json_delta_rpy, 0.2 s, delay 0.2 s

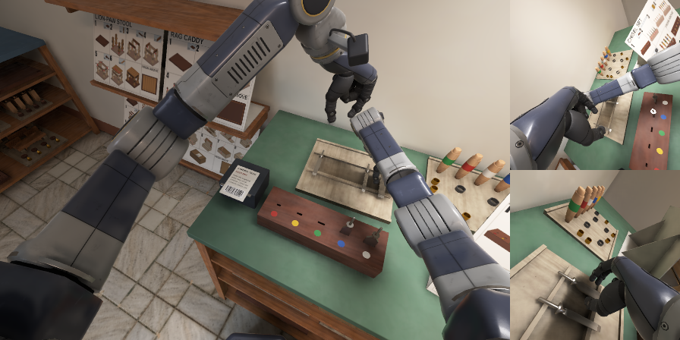R 593 -384 39, -2 -3 -100, -39 -92 4, 31, tips 15 23 124, 24 70 125, 7 70 125, -10 40 66, -21 39 60. L 514 -153 353, -1 0 -100, -37 93 0, 16, tips 15 -25 124, 15 -69 126, 7 -44 74, -10 -40 66, -22 -39 59. Base. Camera 113 2 648, 65 3 -76, 4 -100 0

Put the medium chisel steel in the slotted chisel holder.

{"right": {"position": {"x": 0.1, "y": 0.0, "z": -0.9}, "grip": 0.20, "thumb": {"thumb_x": 0.0, "thumb_y": 1.8, "thumb_z": 0.0}, "index": {"index_x": 0.0, "index_y": -2.5, "index_z": 0.0}, "middle": {"middle_x": 0.0, "middle_y": -1.9, "middle_z": 0.0}}}
